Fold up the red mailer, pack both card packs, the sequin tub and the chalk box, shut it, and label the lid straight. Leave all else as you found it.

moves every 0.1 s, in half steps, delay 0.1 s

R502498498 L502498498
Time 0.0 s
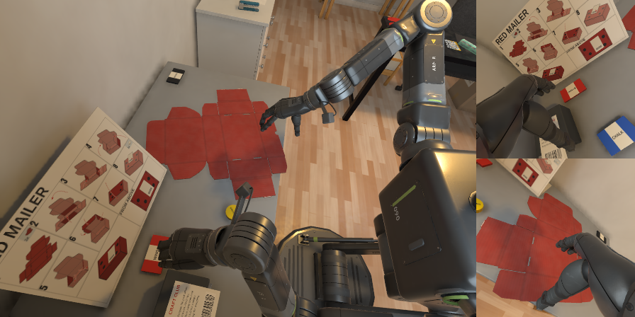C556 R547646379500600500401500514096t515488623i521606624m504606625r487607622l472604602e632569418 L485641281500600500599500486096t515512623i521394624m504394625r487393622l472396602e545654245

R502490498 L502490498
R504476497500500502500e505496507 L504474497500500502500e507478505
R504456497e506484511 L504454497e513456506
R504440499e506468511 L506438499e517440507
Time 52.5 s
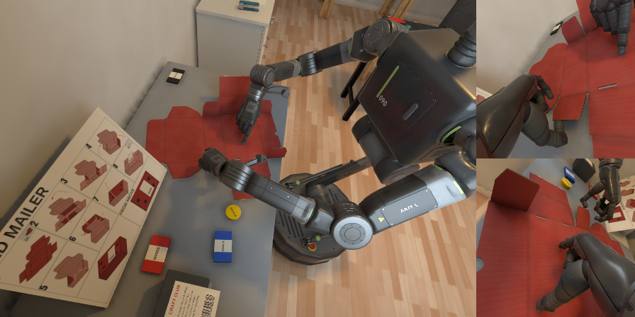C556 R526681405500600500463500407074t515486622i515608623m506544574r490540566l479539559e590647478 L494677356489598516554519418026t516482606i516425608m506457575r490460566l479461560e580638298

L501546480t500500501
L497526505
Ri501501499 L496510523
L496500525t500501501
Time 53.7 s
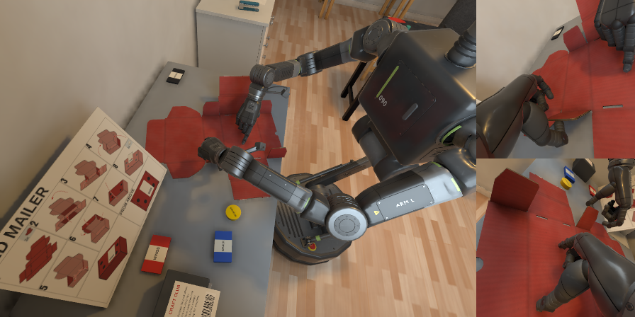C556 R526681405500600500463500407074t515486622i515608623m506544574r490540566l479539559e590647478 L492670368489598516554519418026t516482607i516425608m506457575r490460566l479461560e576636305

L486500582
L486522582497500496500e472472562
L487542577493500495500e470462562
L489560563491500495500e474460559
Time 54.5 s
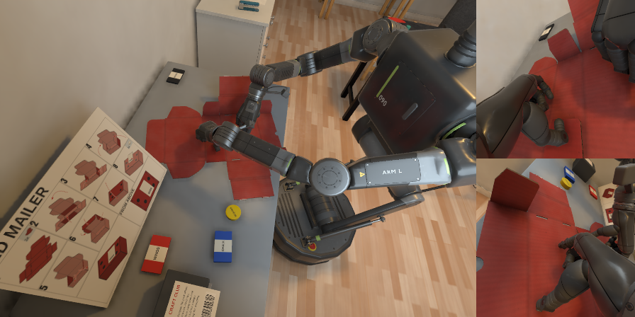C556 R526681405500600501463500407074t515486622i515608623m506544574r490540566l479539559e589647478 L488682390493599510555512417025t517481606i516425608m506457575r490460566l479461560e568626325

L504444467507500505500e494484418
L506422452509500507500t500501501e495480401
L510426450509500505500t499501501e501484413
L508432454
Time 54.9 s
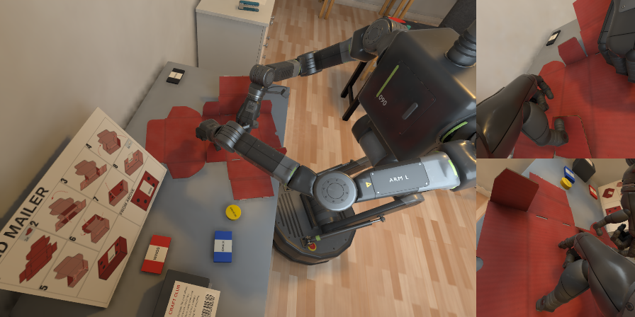C556 R526681405500600501463500407074t515486622i515608623m506544574r490540566l479539559e589646478 L489672384490599514554517418025t517481606i516425608m506457575r490460566l479461560e567623313

L511436456
Ri501501499 L526454441
Ri501501499 L549476418502502500500
Ri501501499 L565502408502504498500
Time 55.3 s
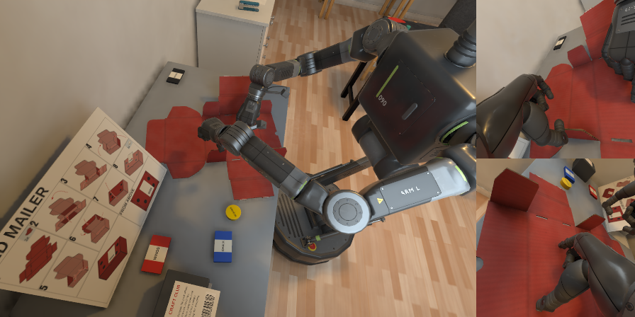C556 R526681405500600500463500407074t515486622i515608623m506544574r490540566l479539559e589647478 L493661374489598515554519418026t516482607i516425608m506457575r490460566l479461560e568621299

Rt498506501i501501499 L571516408500506498500
Ri501501499 L575528416500508498500
Ri501501499 L575532416500508500500
Ri501501499 L575534418500508500500
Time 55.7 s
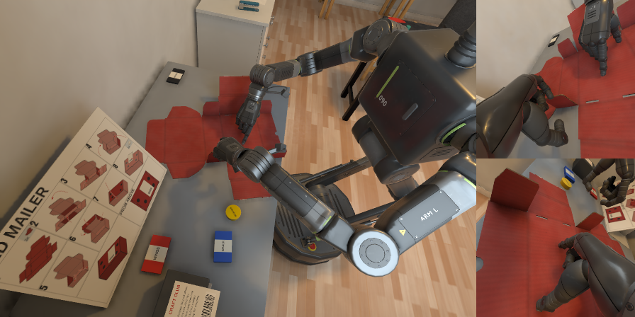C556 R526681405500600500463500407074t515486622i515608623m506544574r490540566l479539559e589647478 L507664357489598516551519416026t516482607i516425608m506457575r490460566l479461560e579625280

Ri501501499 L575534418500508498500
Ri501501499 L572540423
Ri501501499 L563548430502504498500
Ri501501499 L544556450
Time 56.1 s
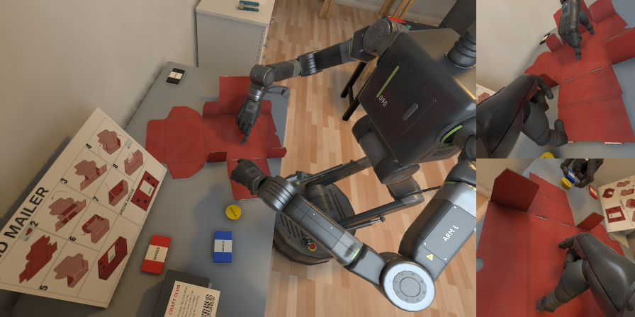C556 R526681405500600501463500407074t515486622i515608623m506544574r490540566l479539559e589647478 L521671341490598516548519414026t516482607i516425608m506457575r490460566l479461560e594628266

Ri501501499 L525554469
L508536488
hold
L498504500
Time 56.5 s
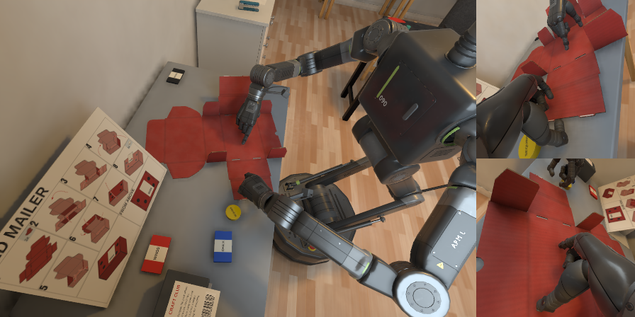C556 R526681405500600501463500407074t515486622i515608623m506544574r490540566l479539559e590647478 L526680336491598517547520414026t516482607i516425608m506457575r490460566l479461560e602631261

hold
hold
Ri502501499
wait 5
Rt499506501
hold
L498502500
L496510503
L497520505
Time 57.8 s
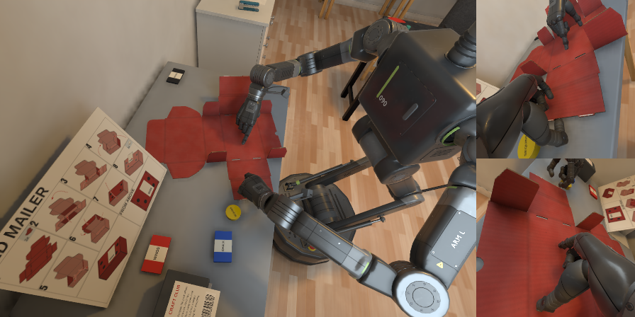C556 R526681405500600501463500407074t515486622i515608623m506544574r490540566l479539559e590647478 L526680336491598517547519414026t516482607i516425608m506457575r490460566l479461560e602631262

L497526507
L497524509
L496514511
L496506511
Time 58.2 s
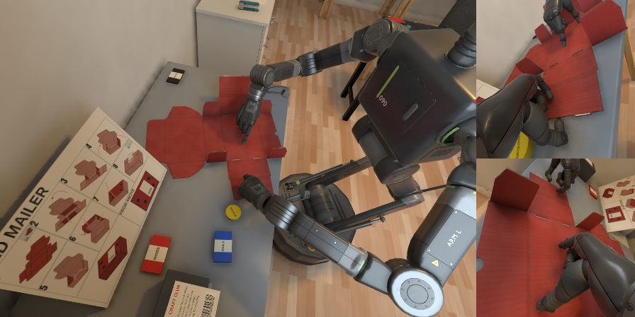C556 R526681405500600501463500407074t515486622i515608623m506544574r490540566l479539559e590647478 L526684337491598517547519414026t516482606i516425608m506457575r490460566l479461560e602633263

Rt500506501 L496506511
L498504511
L499496508
L499486508t501499500
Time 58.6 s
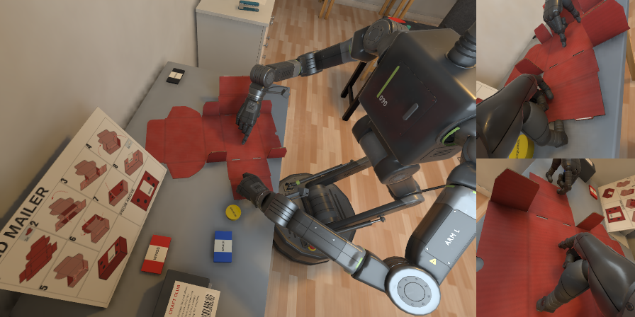C556 R526681405500600501463500407074t515486621i515608623m506544574r490540566l479539559e590647478 L525684339491598516547519414026t515482607i516425608m506457575r490460566l479461560e601633264

L497474509
L498462513
L498454521
L495448529
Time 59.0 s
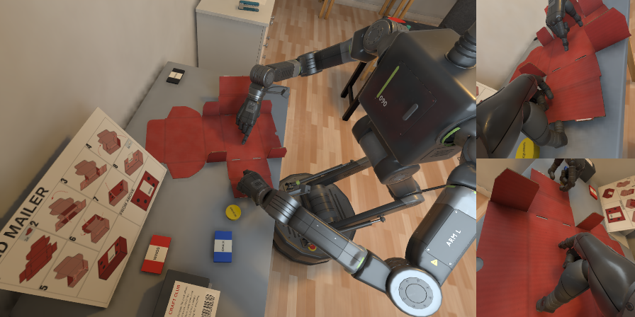C556 R526681405500600501463500407075t515486621i515608623m506544574r490540566l479539559e590647478 L525679339491598516547519414027t515483608i516425608m506457575r490460566l479461560e600632264

L494450538t503497498
Ri502501499 L494462538
L498496513t503496498
L503528483
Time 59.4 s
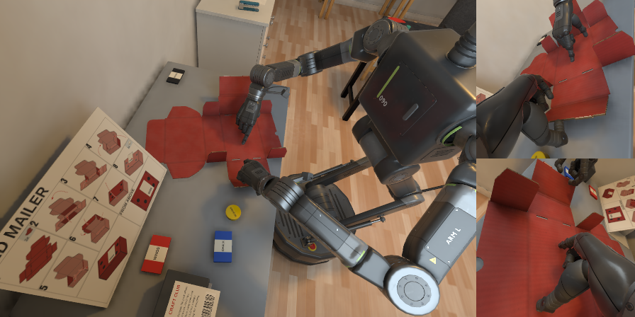C556 R526681405499600501463500407075t515486621i515608623m506544574r490540566l479539559e590647478 L524670344490598517547519414026t516482606i516425608m506457575r490460566l479461560e597629264

L505550461
L508554462
L503556471t501500500
L502554486t499502501
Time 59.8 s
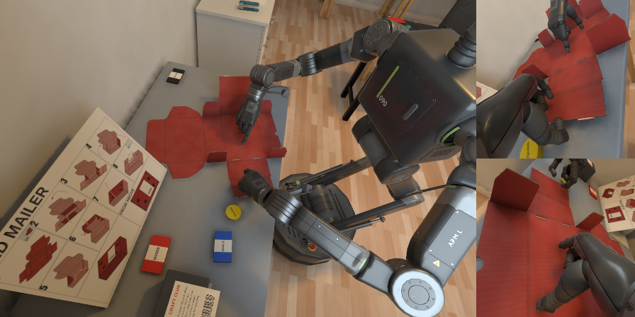C556 R526681405500600500463500407074t515486621i516608623m506544574r490540566l479539559e590647478 L526679338491598517547519414023t518479605i516425608m506457575r490460566l479461560e601631263

L497536509
L496514525
L496506523t499501501
Ri501501499 L496500515t500498501i500503500e490496504
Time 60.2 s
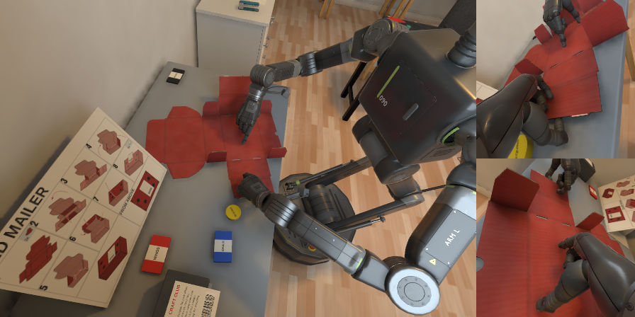C556 R526681405500600501463500407074t515486621i515608623m506544574r490540566l479539559e590647478 L525684340491598517547519414025t516481606i516425608m506457575r490460566l479461560e601634265

Ri501501499 L500480510498502498500t500498500i500503499m500500499r500500499
Ri501501499 L500460514496506499500t501493499i501506498m500500497r500500497l500500498
Ri501501499 L498448521493508497500t501488497i502511496l500500497
Ri501501499 L497454529493510495500t501489497m500500497r500500497l501500497
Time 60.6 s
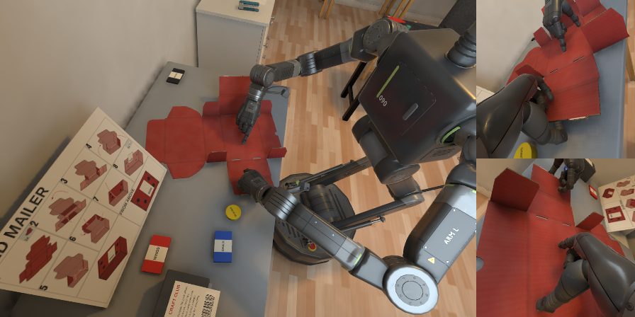C556 R526681405500600501463500407074t515486621i515608623m506544574r490540566l479539559e590647478 L525679342491599515545517412019t517477606i517430606m506457573r490460565l479461559e599632265

Ri501501499 L496464533491510495500t501490497i501509497m500500497r500500497l501499497
Ri501501499 L498474533491510495500t500495499i500503500m500500497r500500497
Ri501501499 L499484531489512494500t500496499i500502500m500500497r500500497l500500498
Ri501501499 L500490524489512494500t501499500i500499501m500500497r500500497l500500498
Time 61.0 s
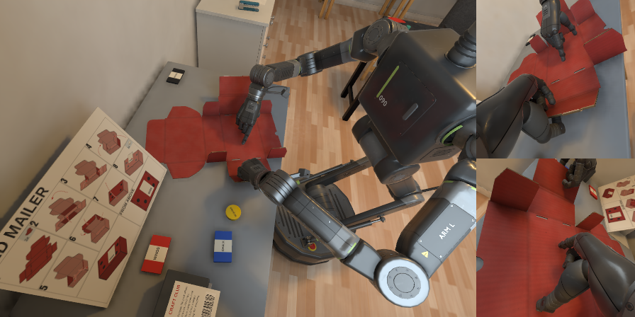C556 R526681405500600501463500407074t515486621i515608623m506544574r490540566l479539559e590647478 L525673347495599510540511409005t517468604i519440604m506457569r490460561l479460555e593629267

Ri501501499 L499490518491510495500t501497498i500501499m500500497l500500498
Ri501501499 L498488513t501498498i500499500m500500497r500499497l500499498
L500490510t501497498i500501500m500500497l500499498
L501492508t501496498i500502500
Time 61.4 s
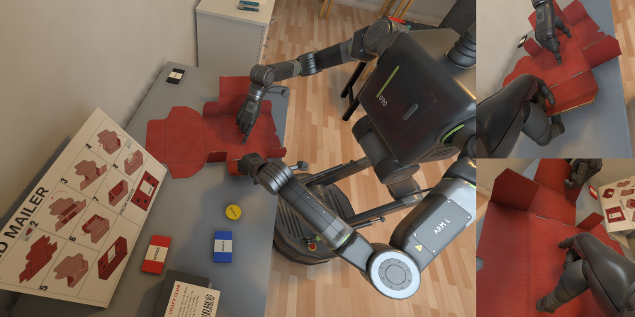C556 R526681405500600501464500407074t515486621i515608623m506544574r490540566l479539559e590647478 L525671350498600505535505406004t517467604i519440604m506456565r490459557l479459552e588626271

L501492508t502490497i502511497m500499498r499499498l500499499
L501492508t503486495i502511497l500499499
L500490512498500498500t502486494i501509498m500499499r500499499
L499486516496502499500t503485494i501506499m500499500
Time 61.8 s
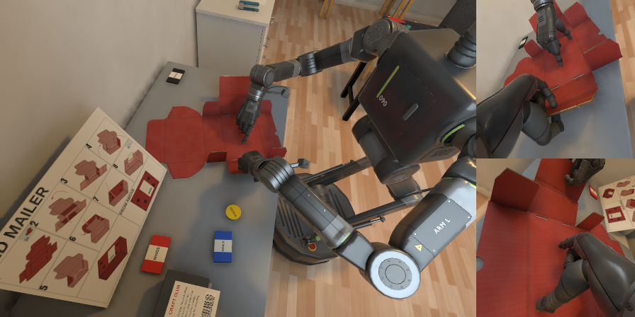C556 R526681405500600500464500407075t515486621i515608623m506544574r490540566l479539559e590647478 L526669350498600505535505406000t517465605i520448602m506456563r490457556l478458551e587626271

L496478525493500497500t503484493i501507498
L496468533491498495500t503484492i501507497
L494458546485496495500t503484491
Rt499506502 L490452557480498491500
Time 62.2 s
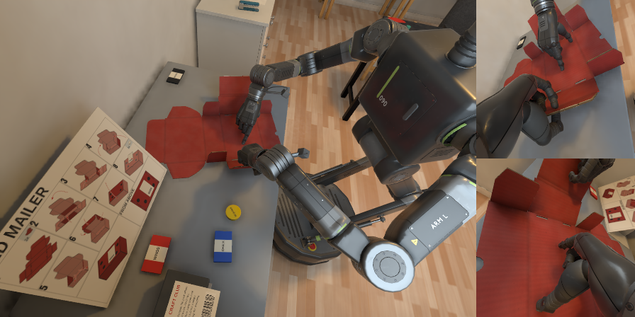C556 R526681405500600501464500407075t515486621i515608623m506544574r490540566l479539559e590647478 L525663355500600498534498406000t516465606i520449604m506455563r490456556l478458551e581622275

L487452567476498490500t504483490
Ri502501499 L486460573476498490500
L487468577476498492500
L488476571479498494500t504483489e450458588
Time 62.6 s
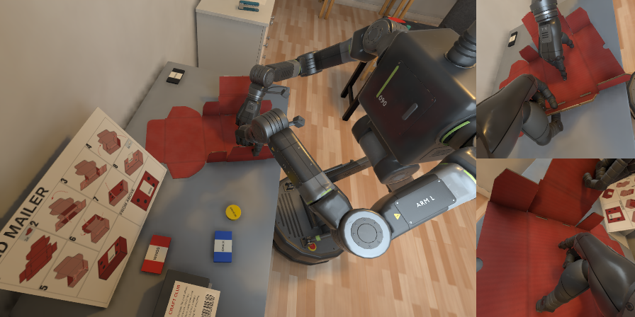C556 R526681405500600500463500407075t515486622i515607623m506544574r490540566l479539559e590647478 L523657366506598483534482408000t516465607i520449604m506455563r490456556l478458551e571616286

L492480546487498496500t504483488
L496484513498498500500t504482487
L503490471515498504500i501504498
L507498438526498508500
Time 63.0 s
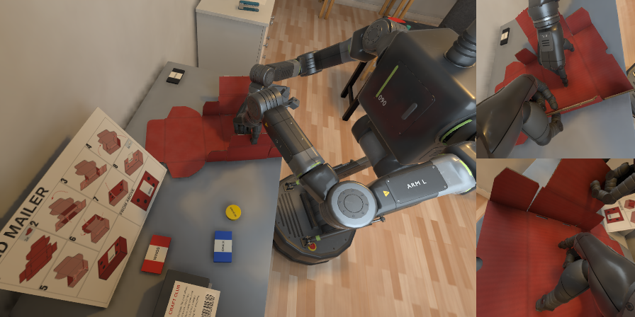C556 R525681405499600499463499407074t516486622i516608623m506544574r490540566l479539559e590647478 L523655373508596475533474409000t516465608i520451603m506455563r490456557l478458551e565611298

Rt498506501 L510510419535498512500
L512518419535498514500
Ri501502499 L511524425537498512500
L507526438532500511500
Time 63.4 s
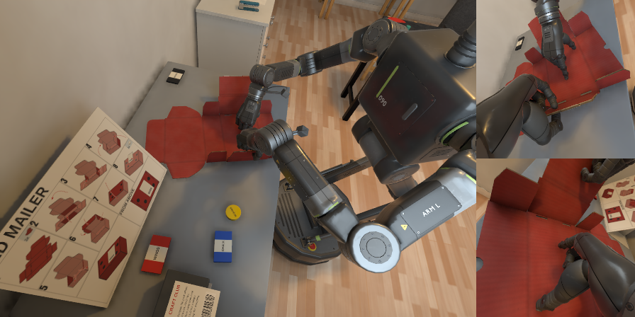C556 R526681405500600500463500407074t515487622i516608623m506544574r490540566l479539559e590647478 L524658360501600496535496406000t516464608i521449603m506455563r490456556l478458551e576619280

Ri500501499 L503518459519498507500
Ri500501499
L499496494502500500500
hold
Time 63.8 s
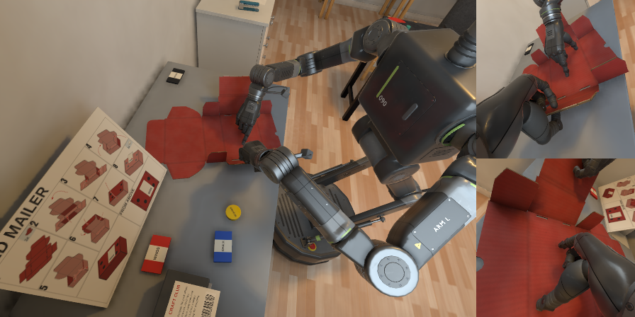C556 R526681405500600501463501407074t515487622i515608623m506544574r490540566l479539559e589647478 L525661355496600508535509407000t516463608i521448603m506455563r490457556l478458551e585625271

hold
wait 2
Lt505484486i500506499
Ri500500499
hold
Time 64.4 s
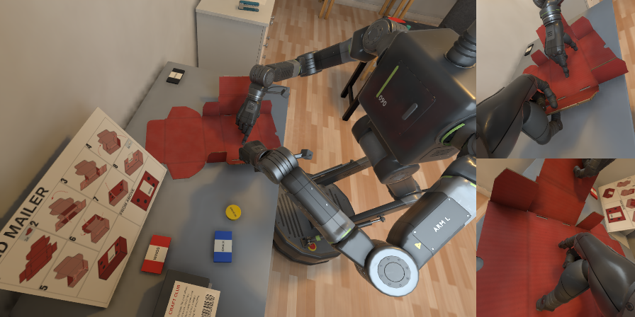C556 R526681405500600501463501407074t515487622i515608623m506544574r490540566l479539559e589647478 L525661355497600509534509407000t516463608i520448603m506455563r490457556l478458551e586625271

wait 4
Li501505500
hold
hold
L497506494
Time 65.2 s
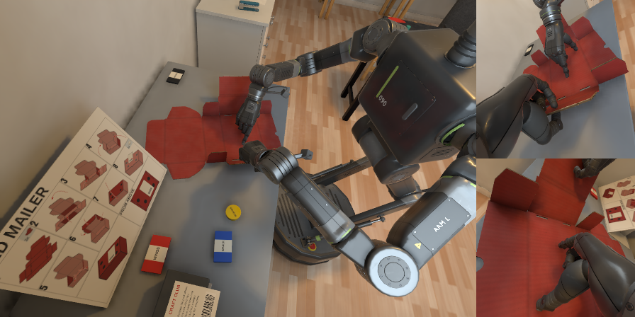C556 R526681405500600501464501407074t515487622i515608623m506544574r490540566l479539559e589647477 L525661354497600509534509407000t517463608i521448603m506455563r490457556l478458551e586625271

Lt504487492i499502505
L499504496t503500507i497487517m500501503r500501501l500500501
Ri501500500 Lt500523517i496462523m500501506r500502503l501501502
Lt496543514i495451513m500501510r500502507l501502505
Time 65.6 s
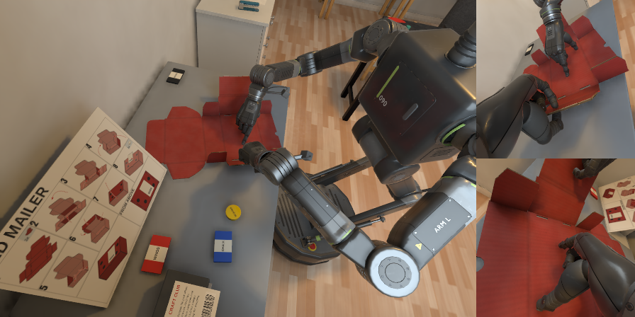C556 R526681405500600501464501407074t515487622i515608623m506544574r490540566l479539559e589647477 L525662354496600509535509407000t517464610i520445611m506455563r490457556l478458551e586625271

Lt497543507m500501508r500501505l500501505
Li499485498m500500505l500501503
Lt500511498i500495499r500500502l500500502
Ri501499500 Li500497500l500500502
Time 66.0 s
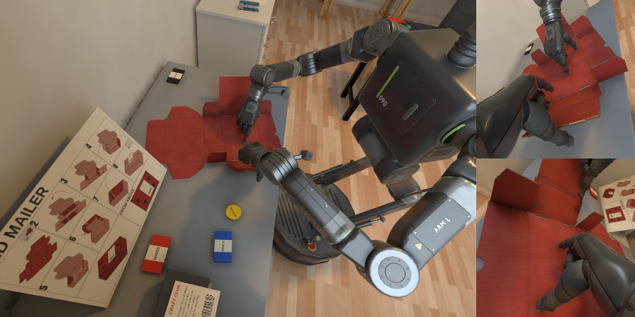C556 R526681405500600501463501407074t515487622i515608623m506544574r490540566l479539559e589647478 L525662354497600508535509407067t515508624i515397624m506457573r490459562l478460556e586625271

Lr500500502
Lr500500502l500500502
hold
Lr500501501
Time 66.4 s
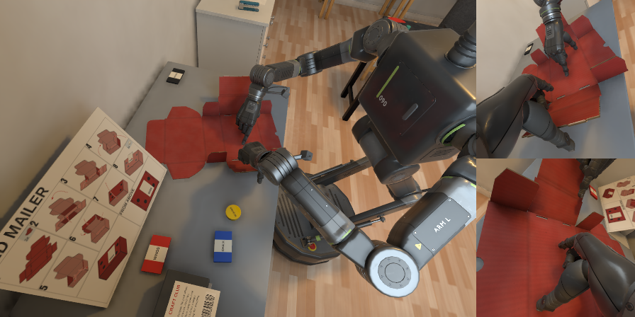C556 R526681405500600501463500407074t515487622i515608623m506544574r490540566l479539559e589647478 L525662354497600508535509407071t515512623i515396624m506456574r490459565l478460559e586625271

Lr500501501l501501501
Ri501500500
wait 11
Rt500506501
hold
L501468496501498506500
L507426493502496512500t500499500i500501500e505468473
L529408505502492522500t500494501i500507501
L557426527503490530500t500489501i500511501
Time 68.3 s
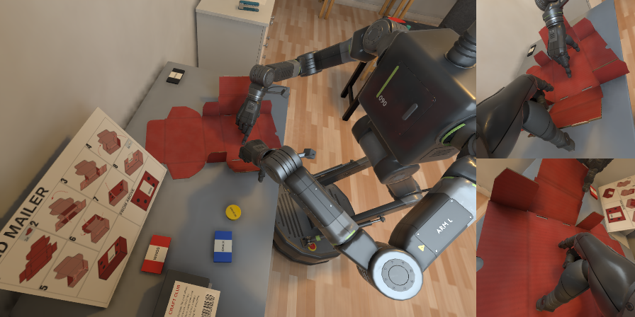C556 R526681405500600501464501407074t515487622i515608623m506544574r490540566l479539559e589647478 L526656353493599509536511407070t515512623i515397625m506456574r490460566l479461560e586623269

L580460549504488536500t500485501i500508500
Ri500499500 L586484560506488537500t500487500
L589500568506488537500t500488500i500507499
L589504570506488537500t500488500i500509499
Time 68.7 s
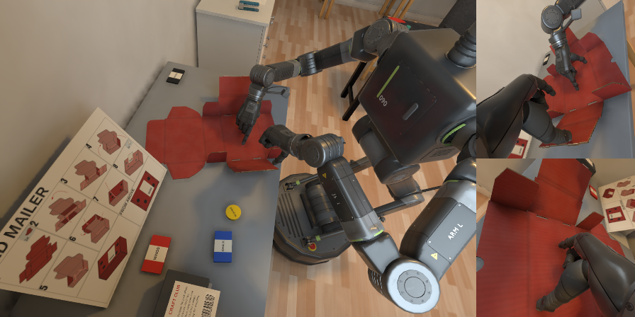C556 R526681405500600501464501407074t515487622i515608623m506544574r490540566l479539559e589647478 L538646361471595510539521410048t515496624i515409626m506456574r490460566l479461560e591623265

Ri501499500 L576524562506490534500t500488500i500510499
L555554549504492526500t500490500i500511500
L527574530503494516500t500491500i500512500
L504572511t500492500i500511500
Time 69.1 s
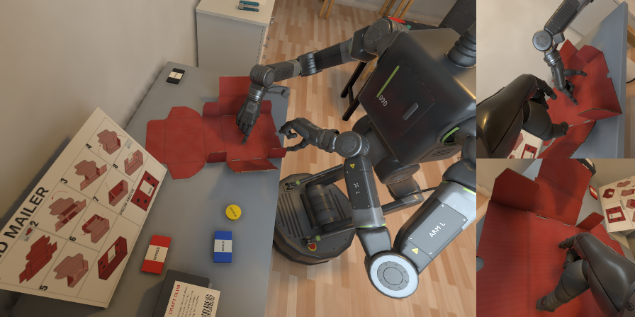C556 R526681405500600501464501407074t515487622i515608623m506544574r490540566l479539559e589647477 L552650372450586511539534414028t515482624i515421625m506456574r490460566l479461560e599640272

L492550501t500497499i500505499
L493526497t500502500i499500500
Lt500498500i500502500
Lt501490498i501509498m500500499r500500499l500500499
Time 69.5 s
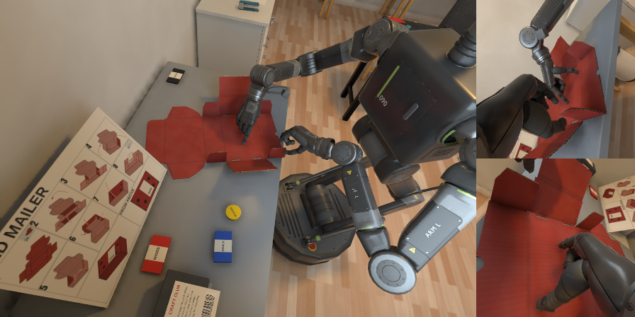C556 R526681405500600501464501407074t515487622i515608623m506544574r490540566l479539559e589647477 L553660374447584511539536415018t515477624i515431625m507456574r490460566l479461560e605646274

Ri501499500 Lt501500500i500499500
Lt500499500i500501500m500500501r499500500l500499500
Lt500491498i501508498m500500499r500499499l500500499
L496500501t500500501i500500501m500500501r500500501l500500501
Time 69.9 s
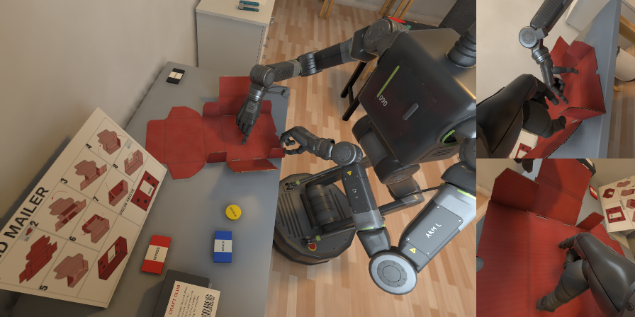C556 R526681405500600501464501407074t515487622i515608623m506544574r490540566l479539559e589647477 L553660374447584511539535415014t515473624i515433625m507456574r490460565l479461559e606646274

L494500501t500494499i500505499m500500499r500500499l500500499
Rt500505501 Lt500506502i499494502m500500501r500500501l500500501
hold
Lt500505501
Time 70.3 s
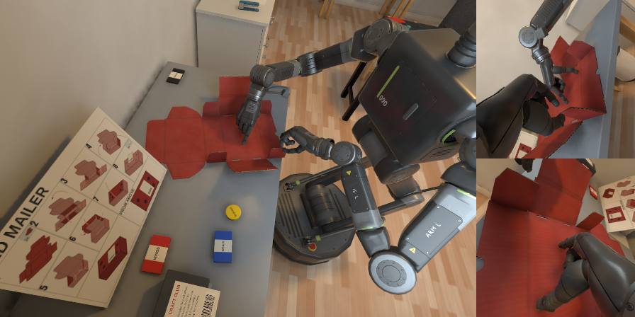C556 R526681405500600501464501407074t515487622i515608623m506544574r490540566l479539559e589647477 L553660374447584511539535415007t515469624i516437624m507456573r490460565l478461559e605646274

hold
hold
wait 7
R502524502 L497498507
R502526502 L498500513t500496500i500504500
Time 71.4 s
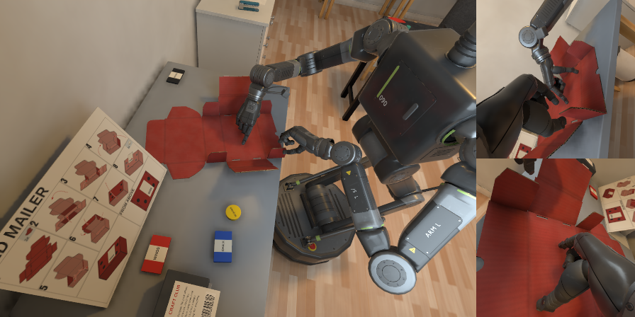C556 R526681405500600501464501407074t515487622i515608623m506544574r490540566l479539559e589647477 L553660374447584511539535415014t515474625i515433626m507456574r490460566l478461560e605646274

R502528502 L498512513t500494500i500506500
Ri501499500 L497528507i500506500
Rt500505501 L496536501t500492498i501508498m500500499r500500499l501500499
L496534499t499498500i500502500m499500500r499500500l501500500
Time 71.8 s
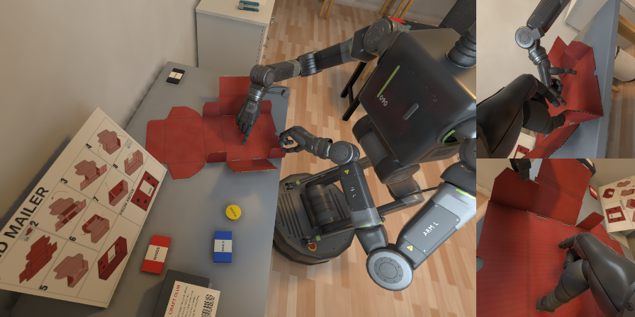C556 R526681405500600501464501407074t515487622i515608623m506544574r490540566l479539559e589647477 L553663376447584511539535415006t515468625i515439626m507456574r490460566l478461560e606647276

L496522499r500500501
Ri501499500 L498510500t500502501m500500501r500500501
Li500499500
Ri501499500 Lt500497500i500504500
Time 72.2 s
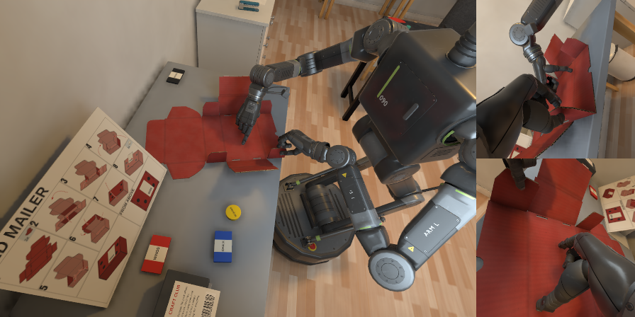C556 R526681405500600501464500407074t515486622i515608623m506544574r490540566l479539559e589647477 L553667376447584511539535415004t515467625i515440626m506456574r490460566l479461560e608649276

Lt500494500i501506500
Lt500494500i501506500
Lt500494499i501507499
L494498501499502496500
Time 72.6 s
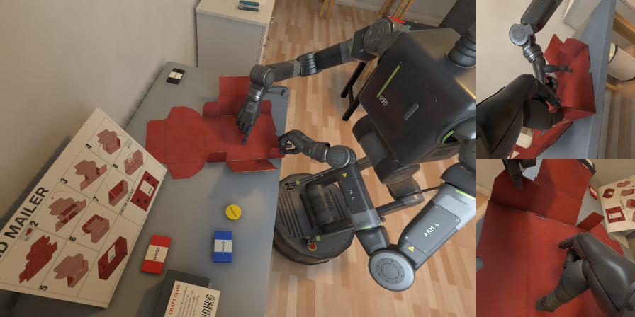C556 R526681405500600501464500407074t515486622i515608623m506544574r490540566l479539559e589647477 L553667376447584511539535415000t515462625i516445626m506456574r490460566l479461560e608649276

L486494500503500483500t501489496i502512496m500500498r500500498l500500499
L474490502505500469500t503478491i504521490m500500497r500500497l500500497
L464486500507500458500t504471485i506528484m500500497r500500497
L457486495507500456500t504471486i505527485m500500497r500500497l501500497
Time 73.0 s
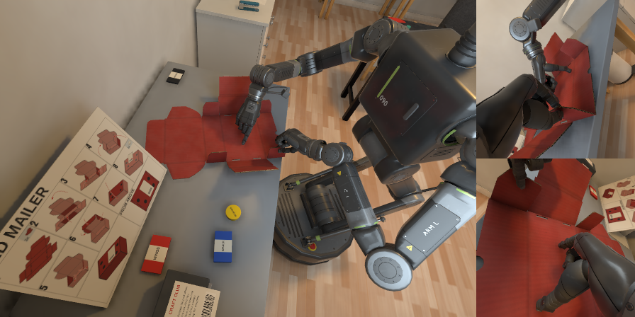C556 R526681405499600501464500407074t515486622i515608623m506544574r490540566l479539559e589647477 L551666376459590513543532415000t515460624i517448625m506456572r490460564l479461558e604646276

L452490492507500460500t505471486m500500497r500500497
Ri500499500 L446494491506500466500m500500497r500500497l501499498
L441502490504500475500m500500497r500500497l500500498
L437510489503498481500
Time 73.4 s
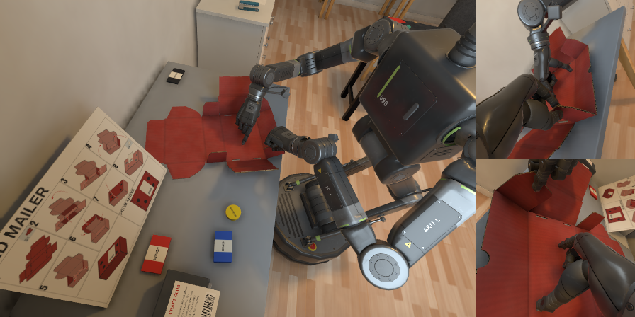C556 R526681405499600501464500407074t515487622i515608623m506544574r490540566l479539559e589647477 L543664375484597517550523416000t515460624i517448625m506456568r490460560l479460555e591636276

Ri501499500 L439520488500498490500m500500497r500499497l500500498
Ri501499500 L443530490
L448538491m500500497l500499498
L454544492
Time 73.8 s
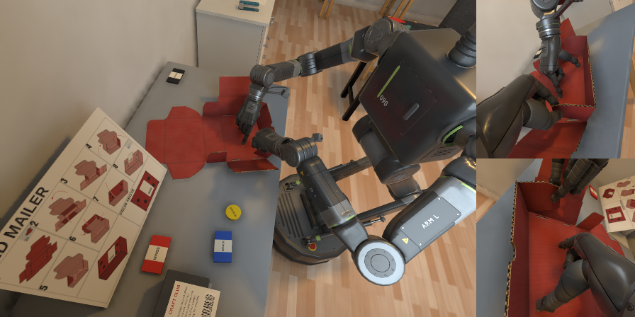C556 R526681405499600501464501407074t515486622i515608623m506544574r490540566l479539559e589647477 L533667374489598518551521417000t513459624i517448625m507456565r490459558l479460552e588634278

L464544490t507472487m500499498r499499499l500499499
L474540492
L487528494
L498514498t508473487r500499499l500499499
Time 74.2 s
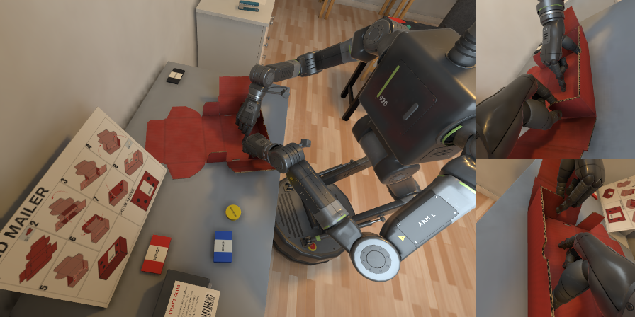C556 R526681405500600501464500407074t515486622i515608623m506544574r490540566l479539559e589647477 L528673373489598518552521417000t513458623i517448625m507455563r490458557l478459552e587634279

L512490500
L529468505e500490488
Ri501500500 L544462507
L548470508t507479491i503521490
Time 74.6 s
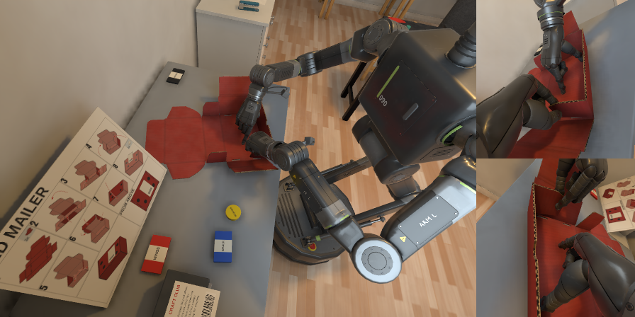C556 R526681405500600501464500407074t515486622i515608623m506544574r490540566l479539559e589647477 L531669374489598518552521417000t512458623i517448625m507455563r490458556l478458551e587634278

L533482504t503493498i501507498
Lt500501500i500499500
Lt501502500
Lt501502500i500499499
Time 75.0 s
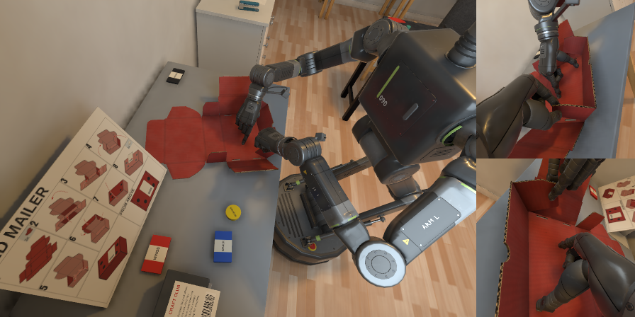C556 R526681405500600501464500407074t515486622i515608623m506544574r490540566l479539559e589647477 L537665374488598517552521417000t512460624i517446626m507455563r490458556l478458551e589634276

Lt501502500i500498500
Lt501505500i499494500m500500502r500501502l500501501
Lt502512500i498488500m500500504r500503503
Lt502510501i498490500m500500505r500501506l501502505
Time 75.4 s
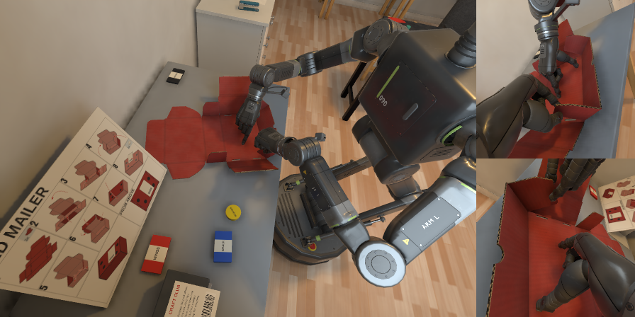C556 R526681405500600501464500407074t515486622i515608623m506544574r490540566l479539559e589647477 L537666374488598517552521417000t513464624i517442625m507455564r490458557l478459551e588634276

Rt499506502 Lt502506501i499494500m500501507r500501504l501501504
Lr500500503l501502504
Rt499506501 Lm500500502r500500502l501501503
Lm500500502r500500502
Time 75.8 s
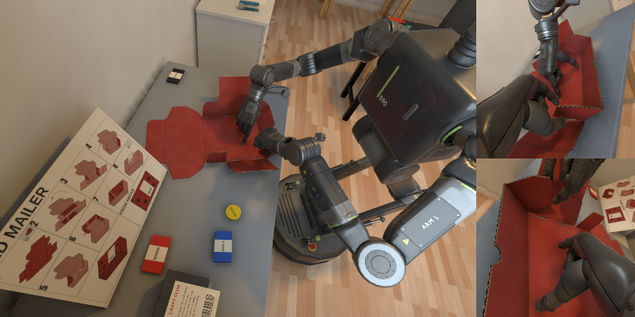C556 R526681405500600501463500407074t515486622i515608623m506544574r490540566l479539559e589647477 L537666374488598517552521417012t515472625i516434625m507456571r490460563l479461557e588634276

Ri500500499 Lr500500502l500500502
Lr500500502
Lm500500502r500500502l500500501
Ll500500501
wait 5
Ri501500500
hold
hold
hold
R504514501i501499500
R504494501
R502456502496496501500i501499500
